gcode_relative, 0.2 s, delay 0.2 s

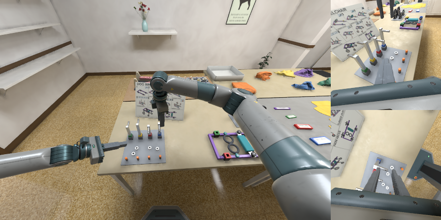R 564 27 219, -1 0 -100, -97 -26 1, 38. L 464 235 141, 48 -72 -50, -83 -55 0, 0. Base. Head 0 43. Camera 138 4 710, 73 0 -68, 0 -100 0

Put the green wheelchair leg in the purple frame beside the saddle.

M100 (base) 0.9 33.3 1.0
